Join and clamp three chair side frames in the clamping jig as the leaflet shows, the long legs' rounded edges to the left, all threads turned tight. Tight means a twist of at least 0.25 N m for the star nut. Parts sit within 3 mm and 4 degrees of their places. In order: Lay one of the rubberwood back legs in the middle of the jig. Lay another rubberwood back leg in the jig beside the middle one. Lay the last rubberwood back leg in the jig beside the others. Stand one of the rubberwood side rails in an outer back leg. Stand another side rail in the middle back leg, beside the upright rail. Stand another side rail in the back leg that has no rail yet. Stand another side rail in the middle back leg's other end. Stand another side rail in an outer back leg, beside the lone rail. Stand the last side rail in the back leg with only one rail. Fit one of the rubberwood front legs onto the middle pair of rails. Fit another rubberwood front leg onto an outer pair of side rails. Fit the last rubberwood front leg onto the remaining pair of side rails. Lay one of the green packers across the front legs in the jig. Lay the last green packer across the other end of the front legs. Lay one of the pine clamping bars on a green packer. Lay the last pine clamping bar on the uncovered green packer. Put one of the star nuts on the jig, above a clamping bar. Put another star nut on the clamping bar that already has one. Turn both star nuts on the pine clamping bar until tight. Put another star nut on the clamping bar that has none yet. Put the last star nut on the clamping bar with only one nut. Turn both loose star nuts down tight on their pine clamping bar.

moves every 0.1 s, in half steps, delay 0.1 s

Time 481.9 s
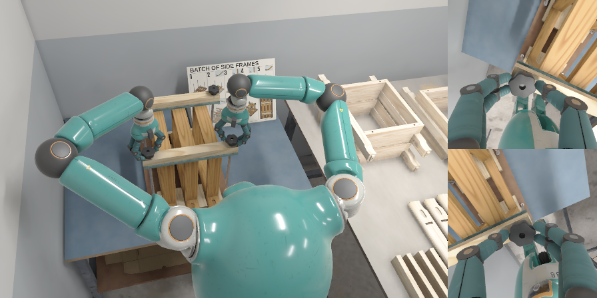C550 R524749472500600499599500485039t500470645i512526646m488527646e598701477 L455749454501600500580499559038t500529645i512474646m488474646e417681390

R500500500500508500500t500524491i500482494m500482494 L500500500500508500500i500513497m500513497
R500500500500550500500 L500500500500548500500t500482494i500514496m500514496
R500500500500594500500t500524491i500482494m500482494e503482495 L500500500500594500500
R500500500500614500500t500523492 L500500500500616500500t500481494
R500500500500620500500 L500500500502620501500i500515496m500515496
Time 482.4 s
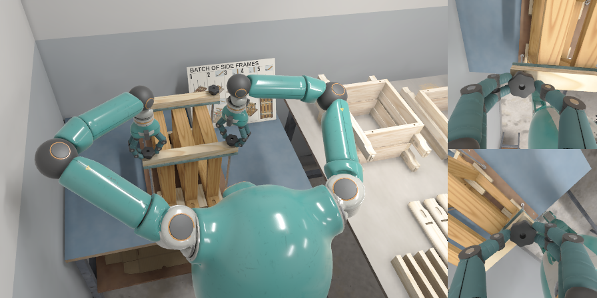C550 R524749472500600500575500434034t500473645i512524646m488525646e598699476 L455749454501600500600499506035t500527645i512475646m488475646e416683390

R500500500500620500500e501476494 L500500500500618500500t500479492i500516495m500517495e497506501
R498500499498620499500 L500500500500618500500t500477491i500518494m500518494
R498500499500620500500 L500500500500620500500t500476491
R498500499500620500500e500476491 L499500502500620500500m500519494
R498500499500620500500 L499500502500620500500
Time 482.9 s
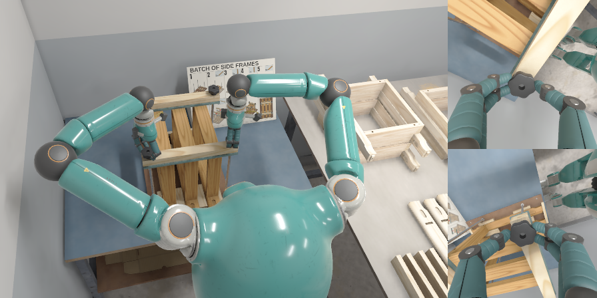C550 R524749472500600500474500403034t500473645i512524646m488525646e599693474 L455749454501600500551499414034t500527645i512475646m488475646e415685391

R498500499500620500500 L499500502500620500500e497506501
R497500501500620500500 L499500502500620500500
R497500501500620500500e500472488 L499500502500620500500
R497500501500620500500 L499500502500620500500
R497500501500620500500 L499500502500620500500e497506501
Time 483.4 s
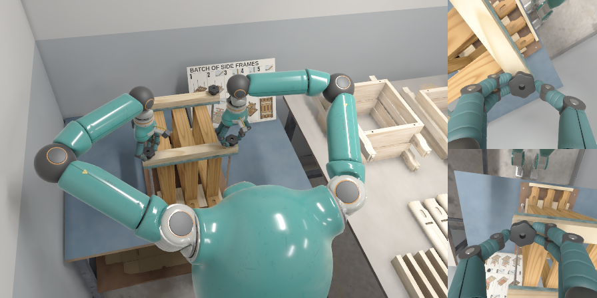C550 R524749472500600500405500470035t500473645i512524646m488525646e599688472 L455749454501600500454500411034t500527645i512475646m488475646e414687391

R499500502500620500500 L501500503500620500500
R499500502500620500500e499470486 L502500501500620500500
R499500502500620500500 L502500501500620500500
R500500500500620500500e495470484 L502500501500622500500e499504502
R500500500500620500500 L502500501500620500500
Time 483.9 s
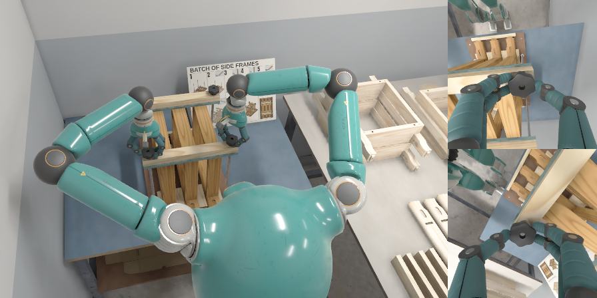C550 R524749472500600500430500572035t500473645i512524646m488525646e598681469 L455749454501600500400501501034t500527645i512475646m488475646e413690392

R500500500500620500500e495470481 L502500501500620500500
R500500500498620499500 L500500500499620502500
R500500500498620499500e491468479 L500500500500620500500
R501502498500620500500 L500500500500620500500
R501502498501620498500 L500498500502620501500e499504502
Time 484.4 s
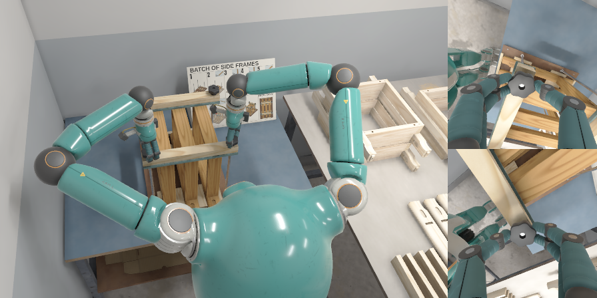C550 R524749473500600499534501594034t500473645i512524646m488525646e596673464 L455749454501600500457501590034t500526645i512475646m488475646e412692392

R501502498498618499500e485468473 L500500500502620501500
R501502498498612499500t500518494i500486496m500486496 L500500500500612500500t500482494i500514496m500514496
R499502497500568500500t500506498i500495499m500495499 L500498500500568500500t500494499i500505499m500505499
R500502496500520500500t500499500i500501500m500501500 L500500500500520500500t500501500i500499500m500499500
R500502496498496499500t500498500i500502500m500502500 L500500500500498500500t500502500i500498500m500498500
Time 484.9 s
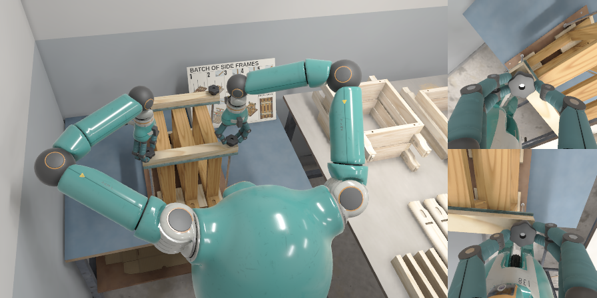C550 R524749473499600500593501536036t500473645i512525646m488526646e594665458 L455749454501600500540500592036t500527645i512474646m488474647e412693393

R499502497498488499500t500497500i500503500m500503500 L500500500500490500500t500503500i500497500m500497500
R501500498500472500500t500496500i500503500m500504500 L500500500500472500500t500504500i500496500m500496500
R500498500502450501500t500494500i500507500m500506500 L501500498500450500500t500507500i500493500m500492500
R500500500500418500500i500507500e511520518 L501500498500418500500t500505500m500494500
R500502500499392502500i500505500 L500500500500392500500
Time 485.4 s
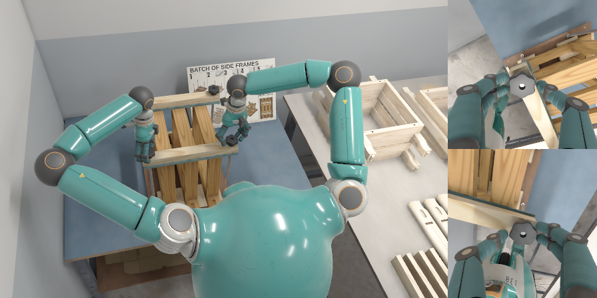C550 R524749472500600500572500569049t500466645i512533646m488532646e595668461 L455749454501600500502500600050t500534645i512467646m488467647e412693393

R501500503499382502500e514530524 L499500502500382500500e504488497
R501498503502378501500 L500498500500380500500
R500498500502380501500m500501500 L501498498500380500500
R501500498500380500500e507530520 L500500500500378500500e504490497
R500500500500378500500 L499500502500378500500
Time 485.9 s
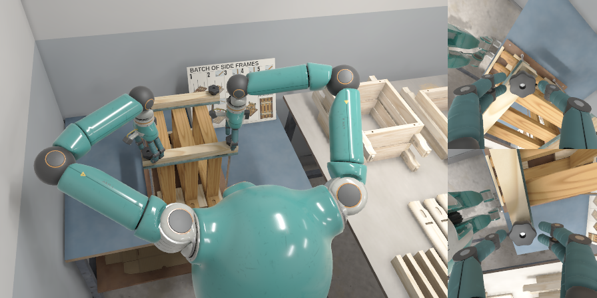C550 R524749472500600500481500598052t500465645i512534646m488534646e597675466 L455749454501600500417501556052t500535645i512466646m488466647e412691392

R500500500500378500500e505528516 L500500500500380500500
R500500500500378500500 L500502500500378500500
R500500500499378502500e504526514 L500500500500378500500e504490497
R499502502500380500500 L500500500501378498500
R499500502500380500500 L500500500501378498500
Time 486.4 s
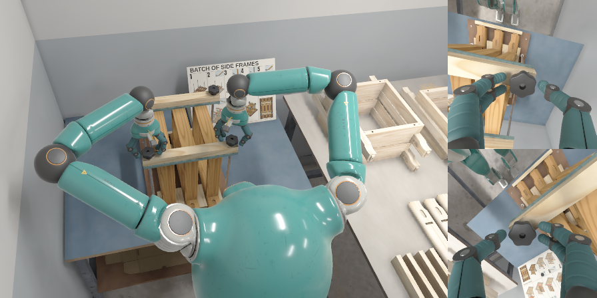C550 R524749472500600499401500515052t500465645i512534646m488534646e599684471 L455749454501600500420501440052t500535645i512466646m488466647e413688392

R500500500500380500500e500526512 L498500499498380499500e504488497
R500500500500378500500 L500500500498380499500
R500500500502378501500e501522510 L500500500500380500500
R500502500499378502500 L500502500500378500500
R500500500500380500500e501522507 L500498500500378500500e505488496
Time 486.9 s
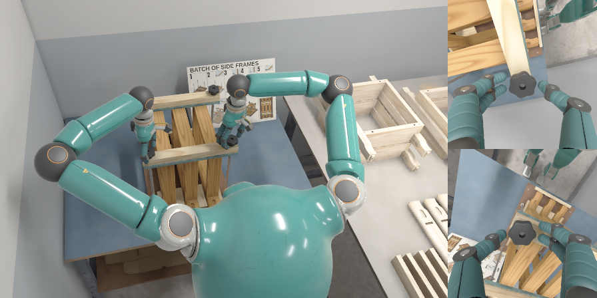C550 R524749472500600500435500424052t500465645i512534646m488534646e599690473 L455749454501600500508500400052t500535645i512466646m488466647e414686391

R500500500500380500500 L500498500500378500500
R500498500502380501500e499518506 L500500500500380500500
R500502500500380500500 L501504498500380500500e505488498
R499500502500378500500 L500500500500380500500
R500500500500378500500t500504500i500496500m500497500e497520505 L500496500500380500500t500496500i500504500m500504500
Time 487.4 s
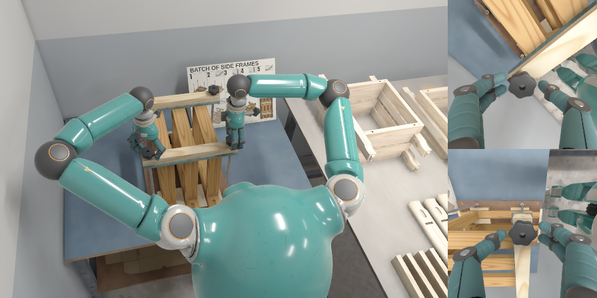C550 R524749472500600499540500408052t500465645i512534646m488534646e599696476 L455749454501600500593499464052t500535645i512466646m488466647e415684391

R500502500500380500500i500495500m500496500 L500500500500378500500t500495500i500505500m500505500
R500500500502386501500t500504500 L500500500500386500500t500495500m500505500
R500500500500418500500t500504500i500495500m500496500 L500502500500418500500t500495500i500505500m500505500
R500500500500452500500t500504500i500495500m500496500e502502501 L500500500500452500500t500495500i500505500m500505500e505492498
R500500500500478500500t500504500i500495500 L500500500500478500500t500495500i500505500m500505500
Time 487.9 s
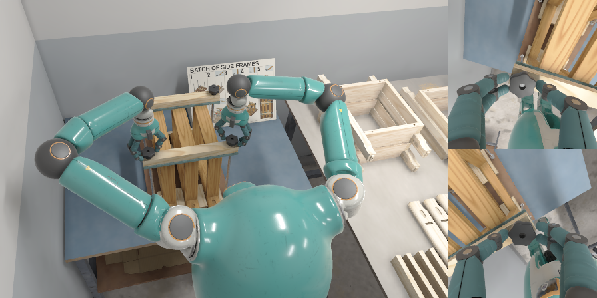C550 R524749472500600499597500478043t500470645i512529646m488530646e598702477 L455749454501600500585499553041t500530646i512471646m488471647e416682390

R500500500500490500500t500501500i500495500m500496500 L500500500500490500500t500501500i500505500m500505500
R500500500500496500500t500499500i500495500m500496500 L500500500500496500500t500496499i500502500m500503500
Ri500501500 Lt500486496i500509498m500509498
Rt500509498i500494498m500496499 Lt500477492i500515495m500515495
Rt500518495i500488496m500490497 Lt500475491i500517494m500518494
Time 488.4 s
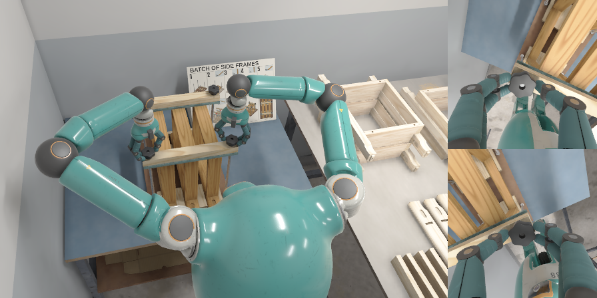C550 R524749472500600499599500485038t500470645i512525646m488526646e598701477 L455749454501600500580499560035t500527645i512475647m488474647e417681390

R498500499500508500500t500518495m500489497 L500500500500508500500t500475491i500519494m500519494
R500500500500546500500i500488497 L500500500500546500500
R500500500500586500500i500487497m500488497 L498500499500586500500
R501500498500606500500t500516495e503480495 L498500499500606500500
R501500498500610500500 L498500499500610500500
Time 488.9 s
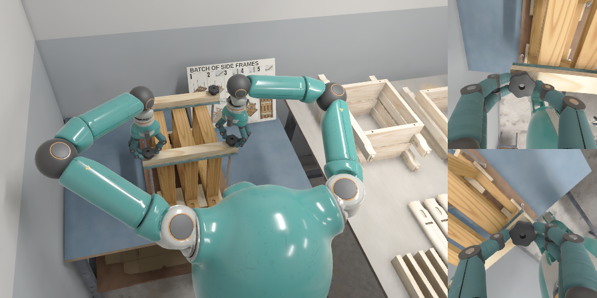C550 R524749472500600500584500446035t500473645i512524646m488526646e598701477 L456749454501600500598499521034t500526645i512475646m488475646e416682390

R498500499500612500500 L498500499500610500500e497506501
R498500499500612500500 L499500502500612500500
R498500499500610500500t500520493i500485495m500486496e502478492 L499500502500612500500
R498500499500610500500t500522492i500483494m500484495 L499500502501610498500
R498500499500610500500t500523492i500482494m500483495 L499500502501610498500
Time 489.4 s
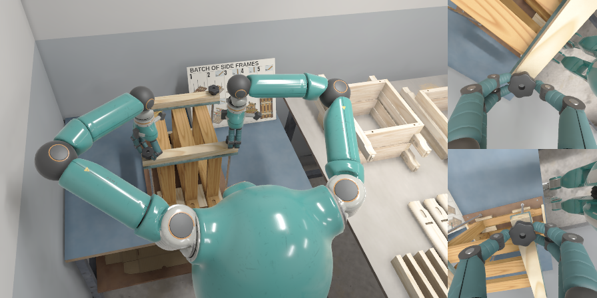C550 R524749472500600500497500400035t500473645i512524646m488525646e599695475 L455749454501600500568499427034t500526645i512475646m488475646e415684391

R497500501500612500500e499478493 L499500502500612500500e497504501
R497500501500612500500 L499500502500612500500
R497500501500612500500e500476491 L499500502500612500500
R497500501500612500500 L499500502500610500500
R499500502500612500500e500476488 L501500503500610500500
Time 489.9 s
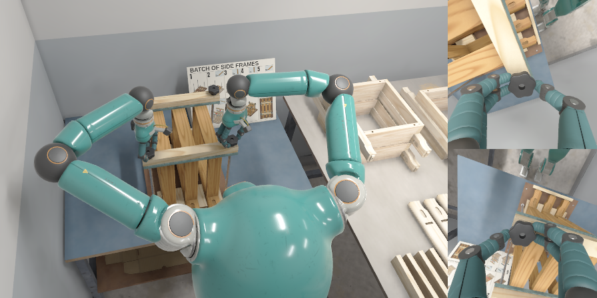C550 R524749472500600500408500461035t500473645i512524646m488525646e599688473 L455749454501600500463500407034t500526645i512475646m488475646e414687391

R499500502500610500500 L501500503500612500500
R499500502500612500500e500474488 L501500503500612500500
R499500502500612500500 L502500501500612500500e497504501
R499500502500612500500 L502500501500612500500
R499500502500610500500e497474485 L502500501500610500500
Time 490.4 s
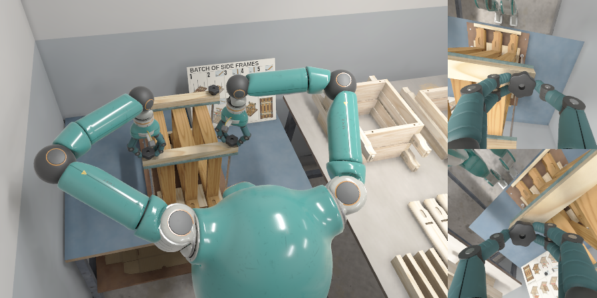C550 R524749472500600499419500558035t500473645i512524646m488525646e598682470 L455749454501600500401501483034t500526645i512475646m488475646e413689392

R500500500500612500500 L502500501500612500500
R500500500500612500500 L502500501500614500500
R502502501498612499500e494470483 L502500501500614500500
R500502500498614499500 L500500500500612500500
R503500499499608497500 L501500498500606500500e500500500
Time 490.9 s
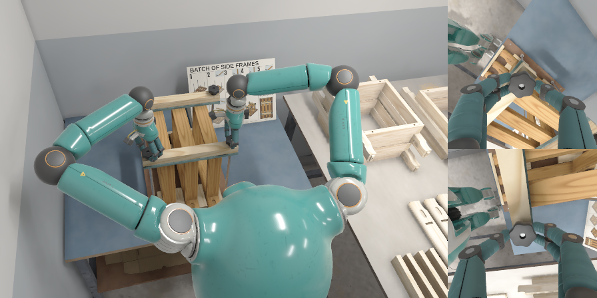C550 R524749472499600499496501600035t500473645i512524646m488525646e597676466 L455750454501600500427501569034t500526645i512475646m488475646e412691392

R503500499500568500500 L501500498500568500500
R508502498499528497500i500486496m500480494
hold
hold
R512500495t500517494i500491497m500484495 L501498498t500482494i500514496m500514496
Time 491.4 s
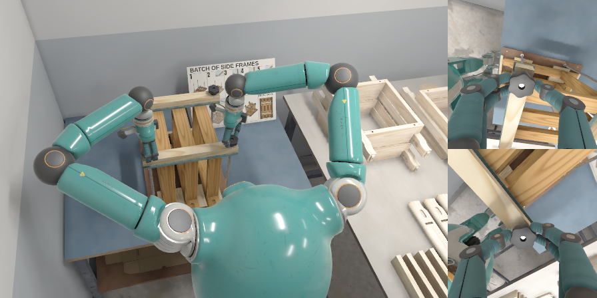C550 R522749473499600500536501593033t500474645i512521646m488527646e595672464 L455750454502600500458501591034t500526645i512475646m488475647e412692392

Rt500506499i500497499m500494499 L501496498t500494499i500505499m500505499
R512498495t500499500i500501500m500501500 Lt500501500i500499500m500499500
R512492495t500498500i500502500m500502500 L501490498t500502500i500498500m500498500
R512470495t500497500i500502500m500503500 L501468498t500503500i500497500m500497500
R508446498500500500500t500497500i500502500m500504500 L498446499t500503500i500496500m500496500
R511442501t500493500i500509499m500506500 L487442495t500506500i500494500m500493500
R524452506501498498500t500494500i500509500m500504500 L474450490501500503500
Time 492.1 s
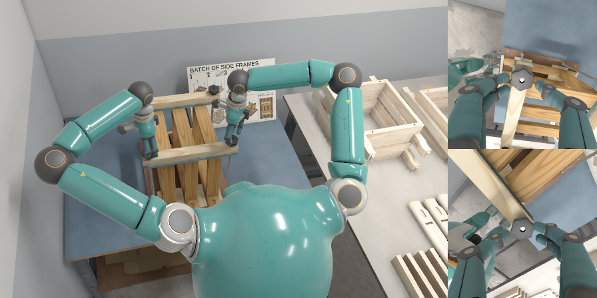C550 R524743472500600499537501593041t500470645i512525646m488531646e597670462 L455743454501600500460500591042t500530646i512471647m488471647e413690392

R548452513 L452454487i500496500
R566452517503498499500e564484481 L435456482
R567466515500500500500e563490482 L436466483498500499500
R553478511497502501500i500501500 L448476487
R529492509 L469490494
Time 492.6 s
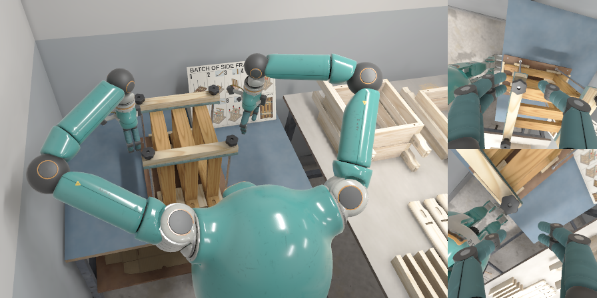C550 R537731475500600500536500593052t500465645i512534646m488534646e610667458 L442731450501600501460500591052t500535646i512466647m488466647e411689384

R509498505
hold
hold
hold
L500500500
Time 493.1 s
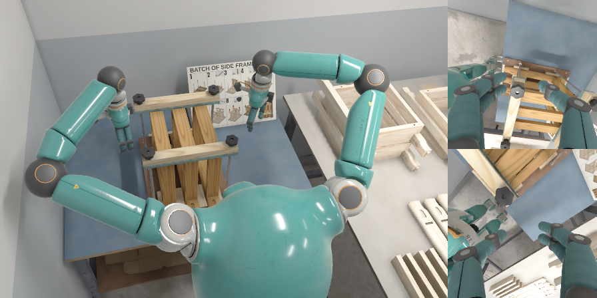C550 R541730477500600499537501593053t500465645i512534646m488534646e614667458 L438729449501600500460500591052t500535646i512466647m488466647e411689382

hold
hold
hold
hold
hold
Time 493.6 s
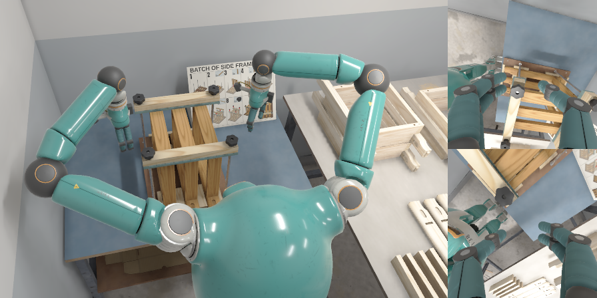C550 R541730477500600499537501593053t500465645i512534646m488534646e614667458 L438729449501600500460500591052t500535646i512466647m488466647e411689382

hold
hold
hold
hold
hold
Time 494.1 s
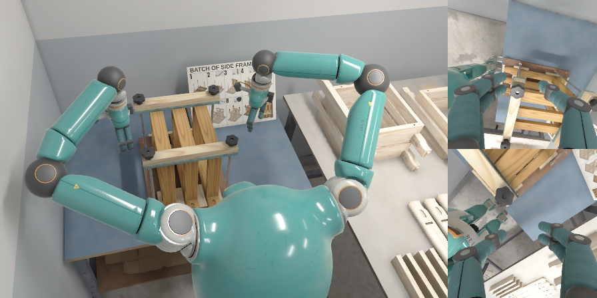C550 R541730477500600499537501593053t500465645i512534646m488534646e614667458 L438729449501600500460500591052t500535646i512466647m488466647e411689382

done
